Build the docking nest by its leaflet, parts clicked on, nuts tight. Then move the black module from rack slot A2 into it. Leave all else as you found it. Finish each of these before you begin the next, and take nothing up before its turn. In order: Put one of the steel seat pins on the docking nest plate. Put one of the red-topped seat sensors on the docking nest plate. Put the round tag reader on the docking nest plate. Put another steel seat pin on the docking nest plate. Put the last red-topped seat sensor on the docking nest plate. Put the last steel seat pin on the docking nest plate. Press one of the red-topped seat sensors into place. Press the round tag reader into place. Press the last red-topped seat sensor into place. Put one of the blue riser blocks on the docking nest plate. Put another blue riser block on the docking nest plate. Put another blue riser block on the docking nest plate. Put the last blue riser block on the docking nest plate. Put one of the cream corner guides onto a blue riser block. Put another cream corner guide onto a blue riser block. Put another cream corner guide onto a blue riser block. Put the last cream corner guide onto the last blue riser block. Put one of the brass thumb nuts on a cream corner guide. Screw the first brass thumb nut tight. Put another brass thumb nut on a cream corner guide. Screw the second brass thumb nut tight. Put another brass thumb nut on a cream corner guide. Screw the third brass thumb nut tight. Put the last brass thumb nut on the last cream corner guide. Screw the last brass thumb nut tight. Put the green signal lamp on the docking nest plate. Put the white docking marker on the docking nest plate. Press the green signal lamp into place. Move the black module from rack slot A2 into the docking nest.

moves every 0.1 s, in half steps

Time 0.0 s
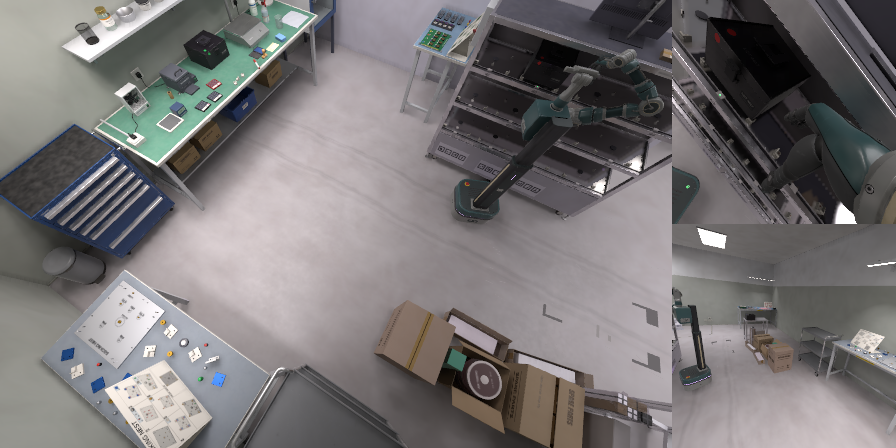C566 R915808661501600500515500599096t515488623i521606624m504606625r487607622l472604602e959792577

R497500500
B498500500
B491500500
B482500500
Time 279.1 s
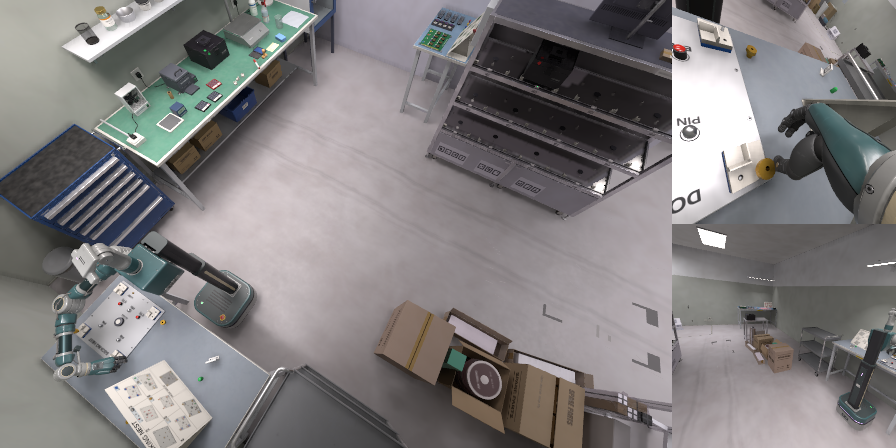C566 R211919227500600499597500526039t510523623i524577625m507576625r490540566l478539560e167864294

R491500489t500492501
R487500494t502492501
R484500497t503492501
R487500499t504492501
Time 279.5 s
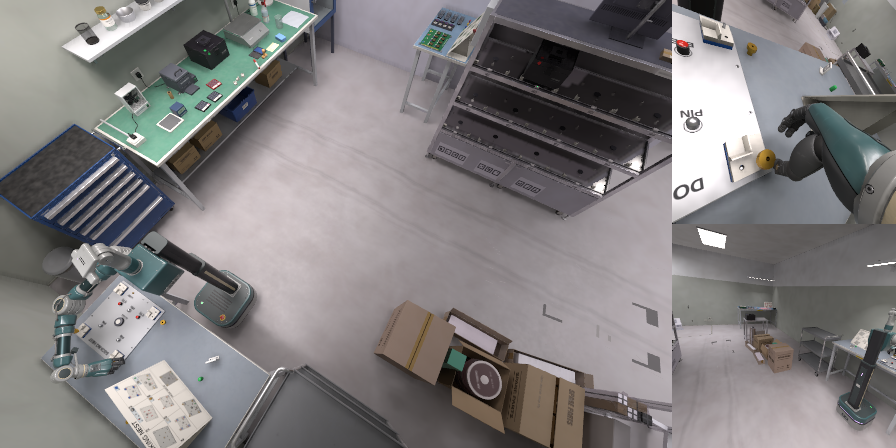C566 R208919225500600499597500526044t510518624i524577625m507576625r490540566l478539560e168864293

Rt505493501
Rt506495501
Rt506497500
Rt507499500
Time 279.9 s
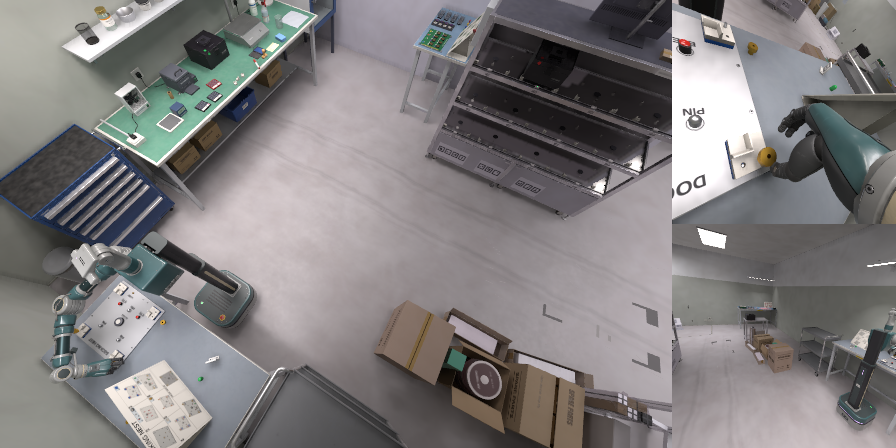C566 R208919225500600499597500526048t512513625i524577625m507576625r490540566l478539560e168864293

Rt507500500
Rt507502500
hold
Rt506503500
R499500507t507504500
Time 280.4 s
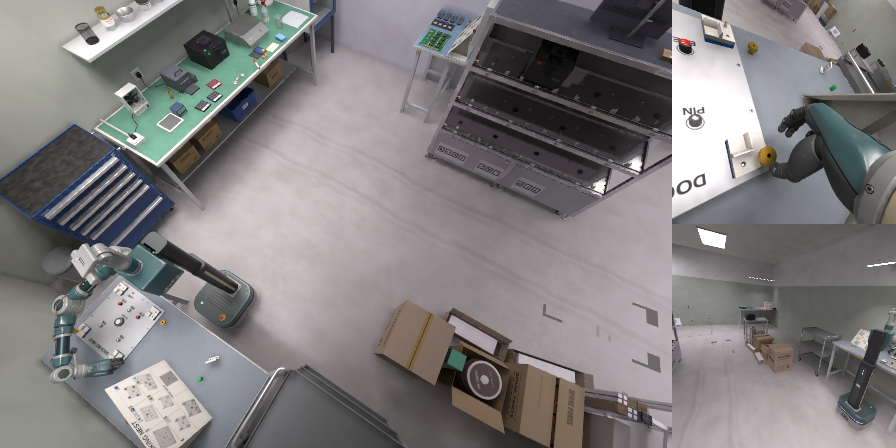C566 R208919225500600499597500526048t513513624i524577625m507576625r490540566l478539560e168864293

R492500509t507505500
R488500513t507505500e492492503
R490500518t507506500e489496509
R495498520t508506500e489498509
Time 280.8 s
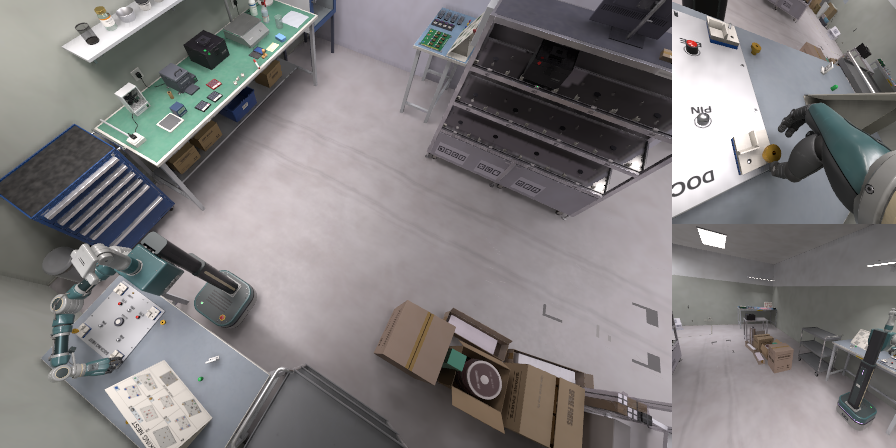C566 R205919226500600499597500526048t514514624i524577625m507576625r490540566l478539560e166862295

R500500521t507507500
R507500519t505508500
R511500518t503508500
R515500516t500508499
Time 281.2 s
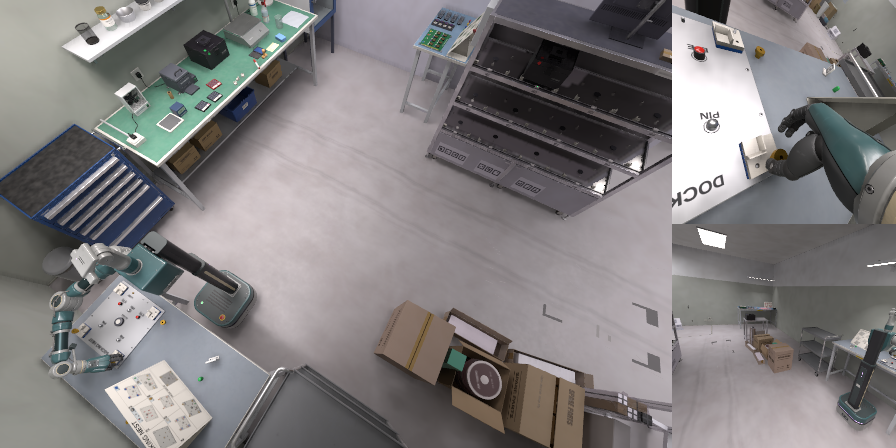C566 R205919230500600499597500526046t521515625i524577625m507576625r490540566l478539560e163863298

R518500513t498508499
R520500510t497507499
R523498504t496506499
R524498500t495505499
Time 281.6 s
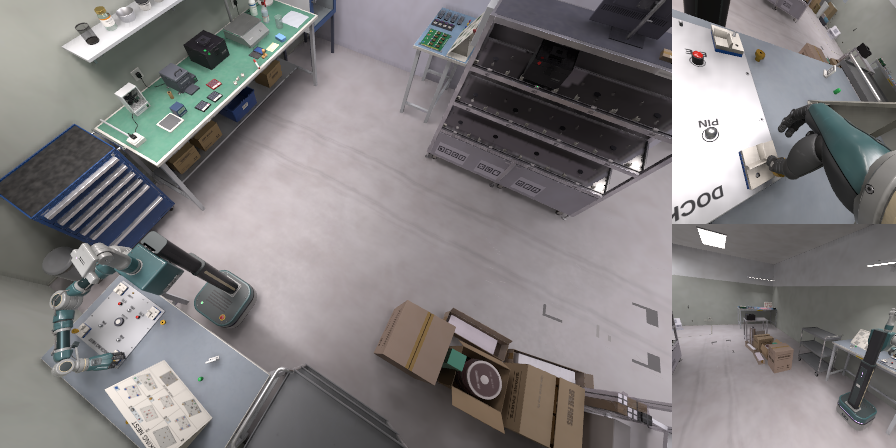C566 R207919232500600499597500525042t521520624i524577625m507576625r490540566l478539560e163863299

R522498496t494503499
R519498490t493502500
R516498485t492500500
R512500481t491497500
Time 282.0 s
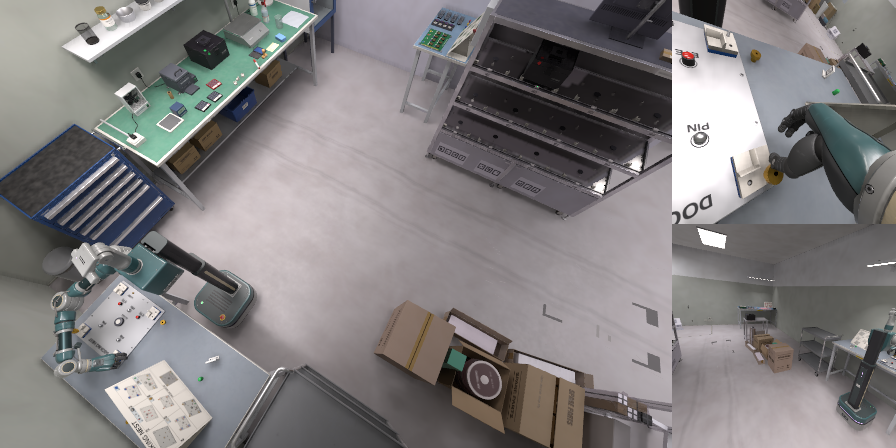C566 R211919231500600500597500525037t518525624i524577625m507576625r490540566l478539560e165864297

R506500481t492494500
R499500483t493492501
R495500485t496491501
R491500486t498490501
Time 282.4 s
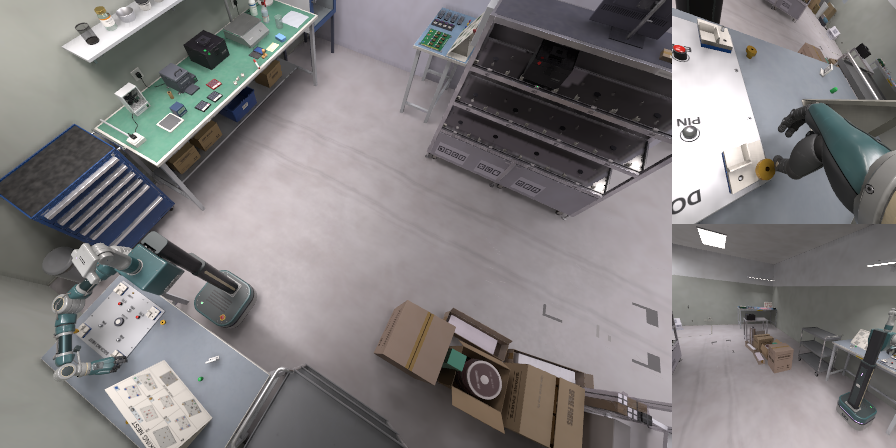C566 R211919227500600499597500526039t511523624i524577625m507576625r490540566l478539560e167864294

R488500489t500490501
R486500495t502490501
R483500501t504492500
R485498505t505496500
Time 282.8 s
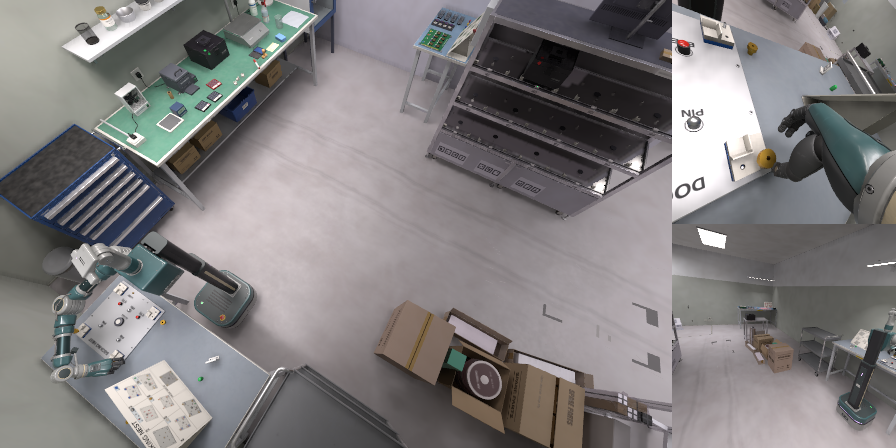C566 R208919225500600499597500526048t510513624i524577625m507576625r490540566l478539560e167863294

R488498508t505499500
R492500512t506501500
R495500514t504503500
R498500517t503504500
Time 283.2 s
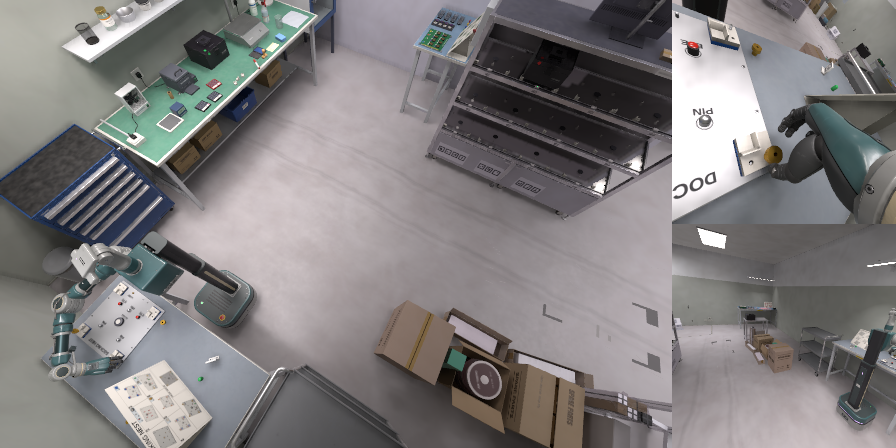C566 R205919227500600499597500526051t514511624i524577625m507576625r490540566l478539560e166864296

R501498520t504506500
R507498519t504507500e490496508
R511500518t504508500
R516500515t503509500
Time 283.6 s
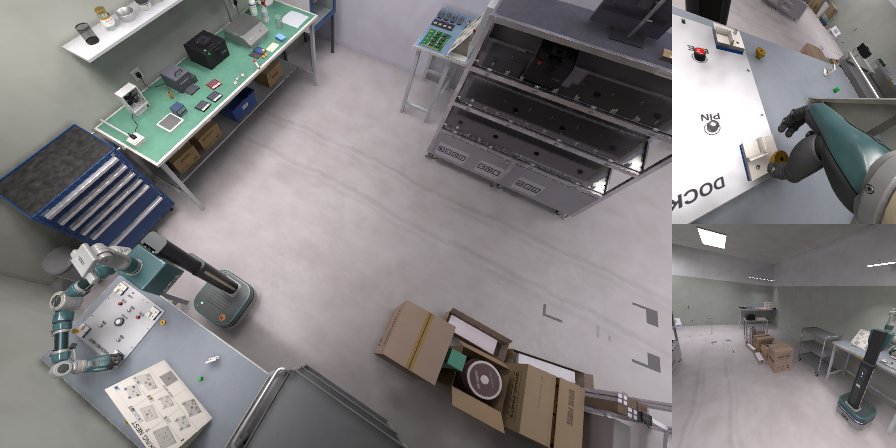C566 R205919230500600499597500526050t516512624i524577625m507576625r490540566l478539560e163863298

R520498510t502510500
R523498504t500510499
R524498500t498509499
R522498496t496507499
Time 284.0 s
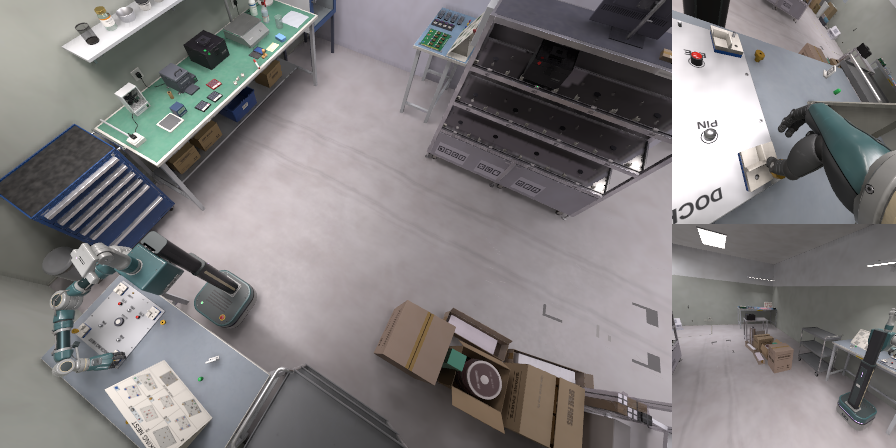C566 R207919232500600500597500525044t520517625i524577625m507576625r490540566l478539560e163864299

R519498490t495505499
R516500485t493503500
R513500482t492500500
R509500481t492497500
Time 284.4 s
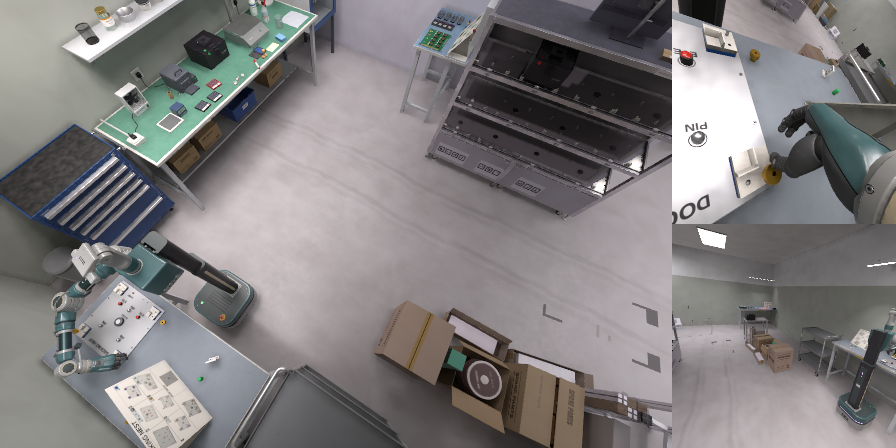C566 R211919230500600500597500526036t519525624i524577625m507576625r490540566l478539560e165864296

R503500481t493494500
R498500482t495492501
R492498485t497491501
R490498491t500491501
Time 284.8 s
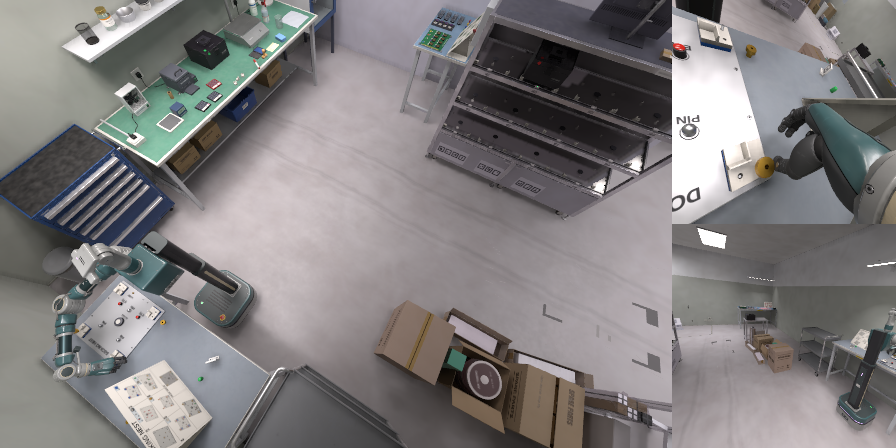C566 R211919226500600500597500526039t511523624i524577625m507576625r490540566l478539560e167864294

R487500494t501491501
R483500498t503491501
R483500501t504491501
R483500507t506493500
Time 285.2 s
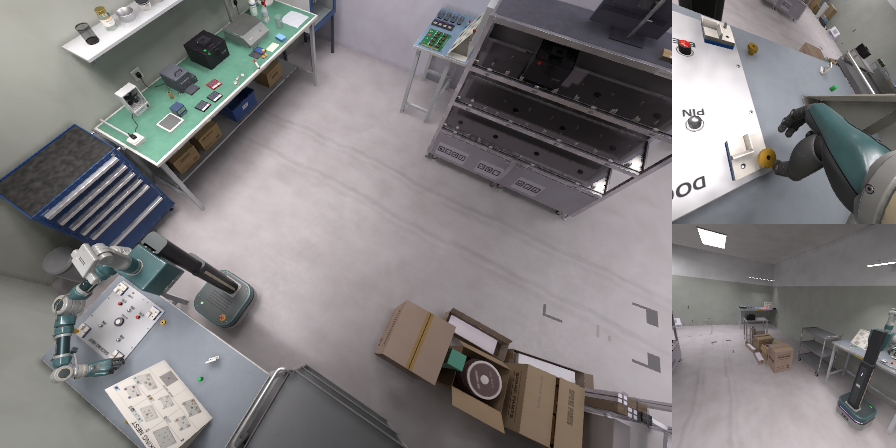C566 R208919225500600499597500526046t510516624i524577625m507576625r490540566l478539560e167864294

R486500512t507495500
R491498516t506499500
R498498517t504502500
R501500517t503504500e490498508
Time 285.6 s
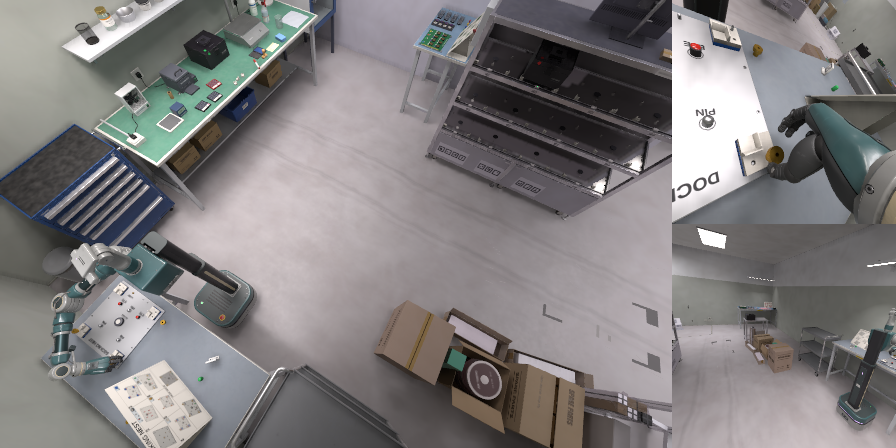C566 R205919228500600499597500526051t516511624i524577625m507576625r490540566l478539560e165864296

R507500517t501505500e490496508
R509498516t500506500
R514498515t500507500
R516498512t500509500
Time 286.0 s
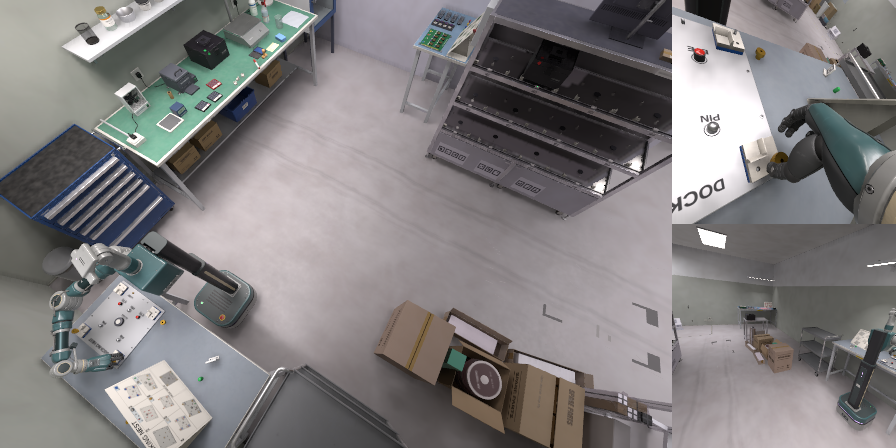C566 R205919231500600499597500526050t517511625i524577625m507576625r490540566l478539560e163863299

R522498509t499509500
R523498502t498510499
R524500497t497510499
R522500490t495509499
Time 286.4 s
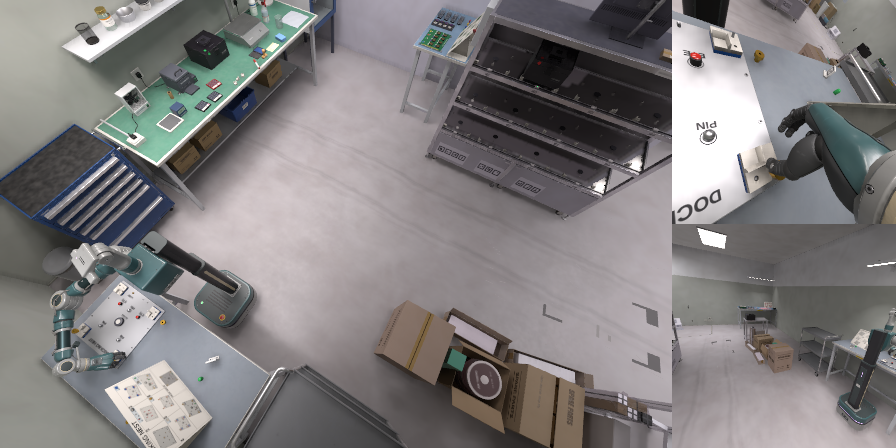C566 R208919232500600500597500525045t521517625i524577625m507576625r490540566l478539560e163864298

R521498486t493507499
R515498484t492503499
R508498483t492498500
R502500483t495496500
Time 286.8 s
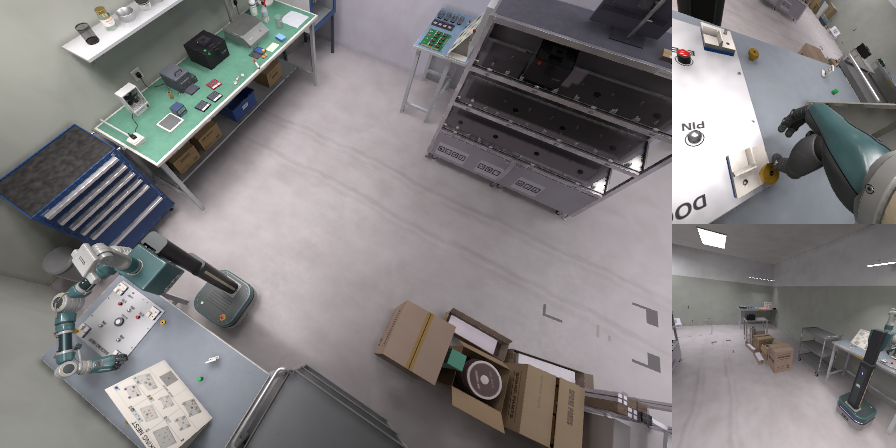C566 R211919229500600500597500526037t514525623i524577625m507576625r490540566l478539560e165864296

R501500484t497494501
R494500486t498493501
R491500489t500492501
R488498492t502492501
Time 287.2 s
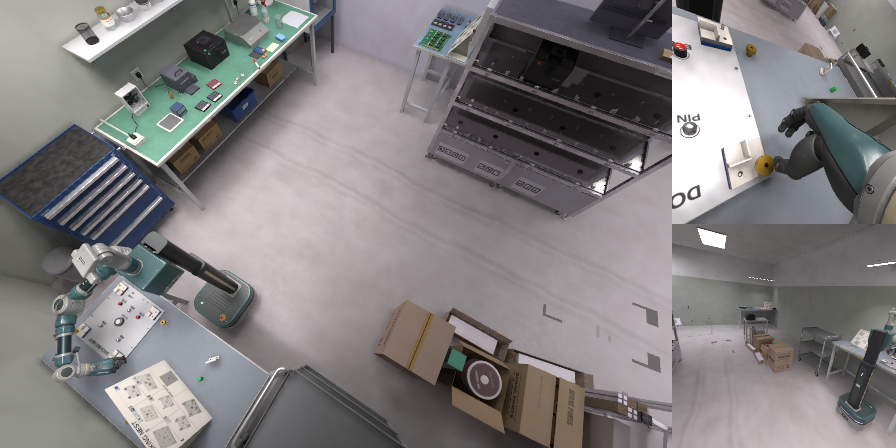C566 R210919226500600499597500526039t510523624i524577625m507576625r490540566l478539560e167864294

R486500495t503491501
R487500499t504491501
Rt505493500
Rt506494500
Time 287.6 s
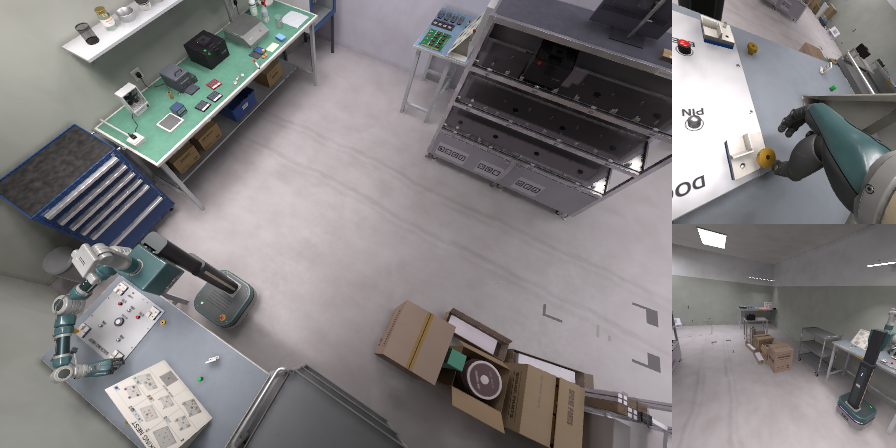C566 R208919225500600499597500526046t511516624i524577625m507576625r490540566l478539560e168864293

Rt507496500
hold
Rt507500500
Rt507501501
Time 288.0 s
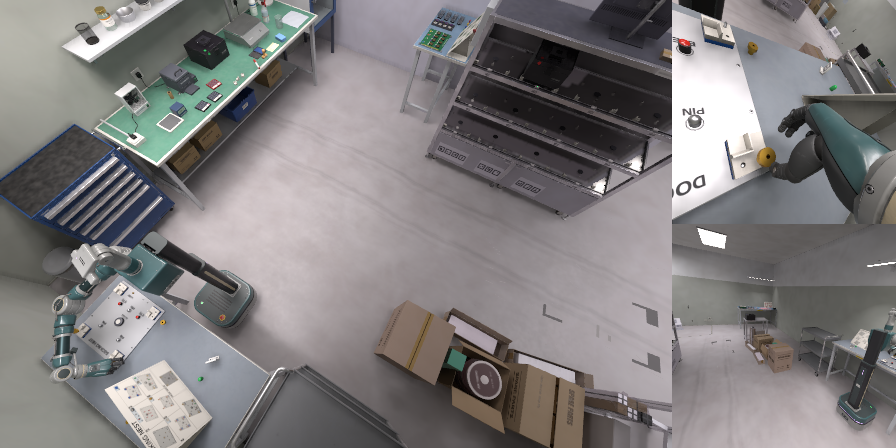C566 R208919225500600499597500526049t513513624i524577625m507576625r490540566l478539560e167863293

Rt507502501
R499500504t507503501
R495500506t507504500
R492500509t507504500
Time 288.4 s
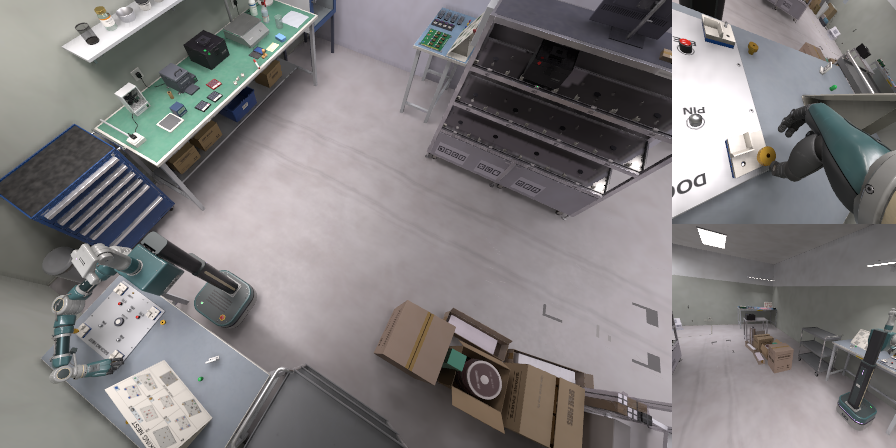C566 R207919225500600499597500526047t514514625i524577625m507576625r490540566l478539560e167863294

R491500513t507504500
R491500516t508504500
R495500517
R500500518t508506499
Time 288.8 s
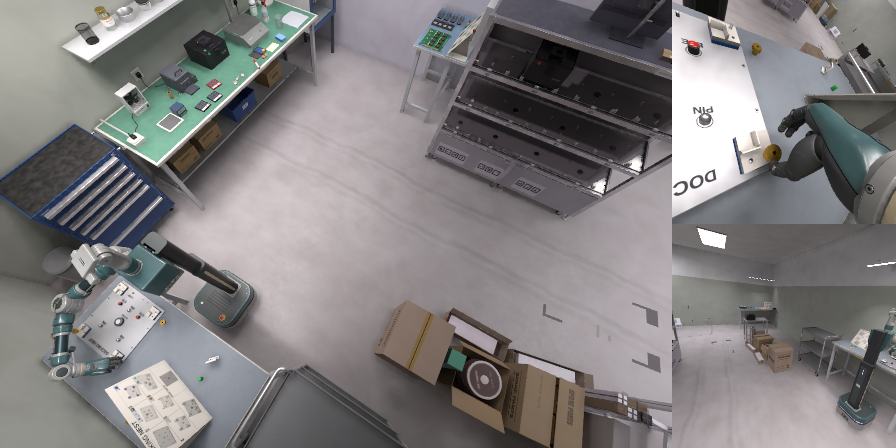C566 R205919227500600499597500526048t515514625i524577625m507576625r490540566l478539560e165863296

R504500520e492498506
R502500518t505508499e492496506
R495496514t503509499
R486494506t499507499
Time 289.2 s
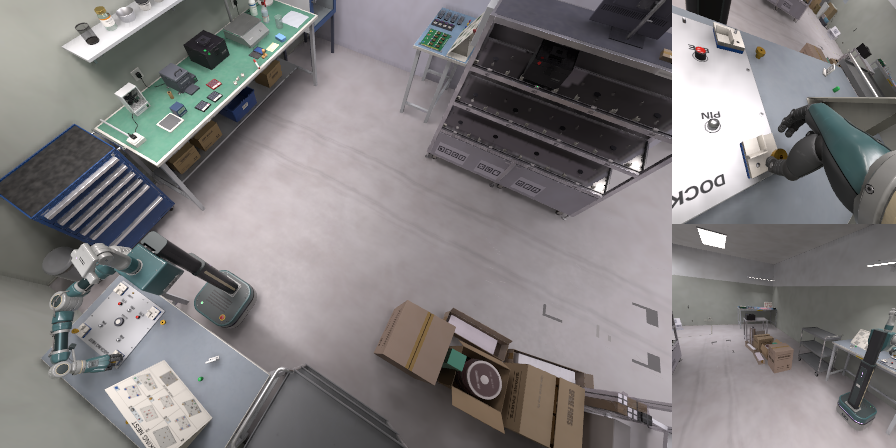C566 R204919230500600499597500526043t522519624i524577625m507576625r490540566l478539560e163863298

R488496489t497503500
R495500479t495497501
R498502482t495496501
R494504492t496496500
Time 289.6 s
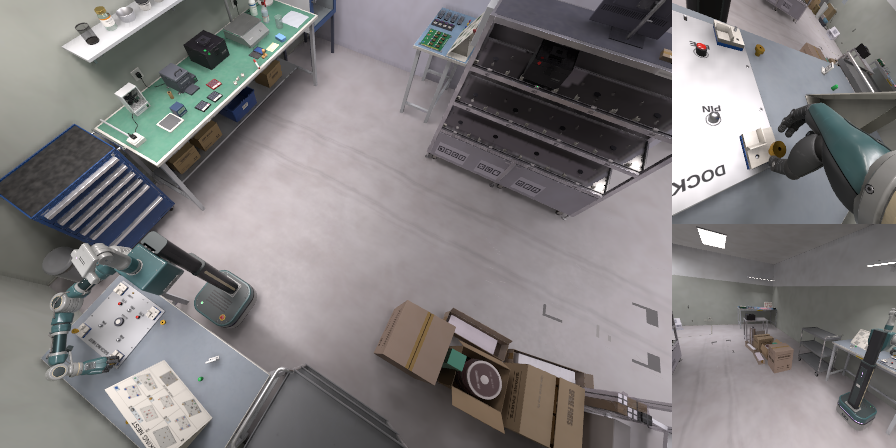C566 R202919227500600499597500526042t517519624i524577625m507576625r490540566l478539560e165863296

Rt498498500
hold
hold
Rt500501500i499499500m500499500
Rt500505500i499495500m500495500
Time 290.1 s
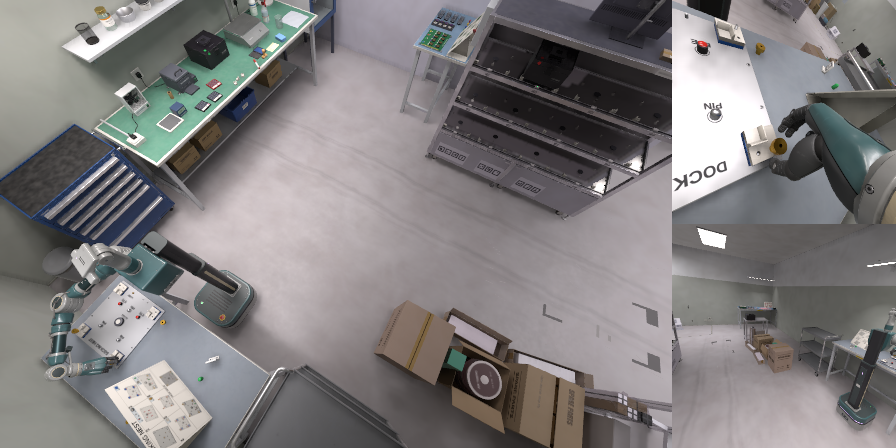C566 R201919227500600499597500526044t515517624i524577625m507576625r490540566l478539560e165863296

Ri500495500
Rt500505500i500495500m500495500
Rt500504500i500495500m500495500
Rt500504500i500495500m500495500
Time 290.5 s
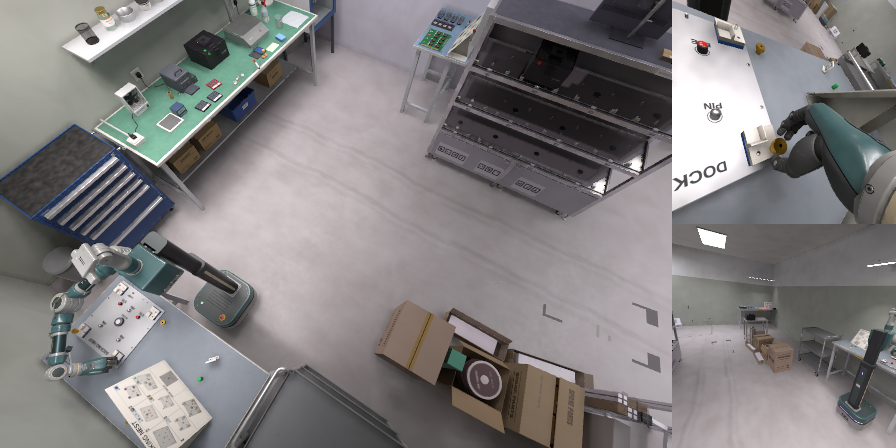C566 R201919227500600499597500526032t515523625i524570625m506570625r490540566l478539560e165863296

Rt500504500i500495500m500495500
Rt500505500i500495500m500495500
Rt500505500i500495500m500495500
Rt500505500i500495500m500495500
Rt500502500i500499500m500499500
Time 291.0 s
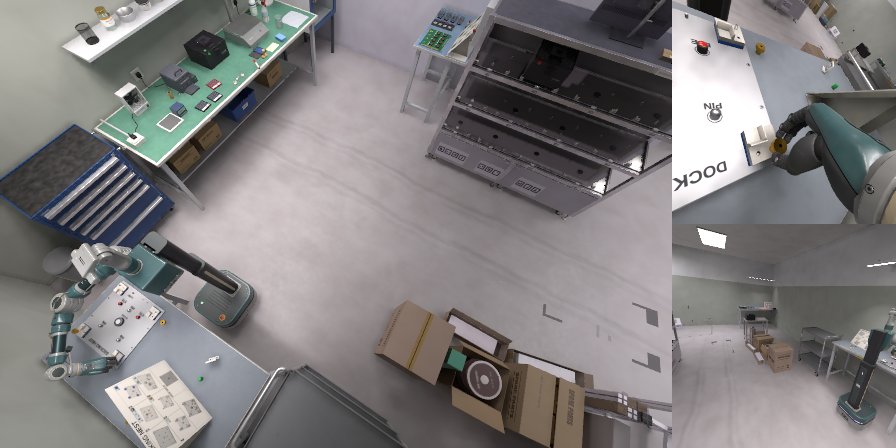C566 R201919227500600499597500526021t515527625i524564626m507563626r490540566l478539560e165863296

Rt501517495i499493498m499493497r500500499l500500498
Rt503530488i498486495m499487493r500500497l501500497
Rt504538482i497482492m499483491
Rt505536484i497481493r500500497l501501497
Rt505536483i497480492m499482491r500500497
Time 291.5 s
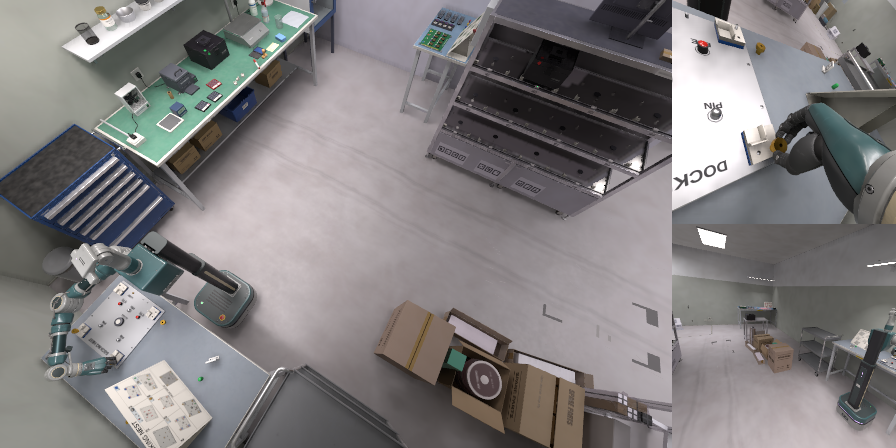C566 R201919227500600499597500526017t515530624i524563625m506562625r490540562l479540556e165863296

Rl500500498
Rm500482492r500500497l500500498
hold
Ri495483493r500501497l500501498
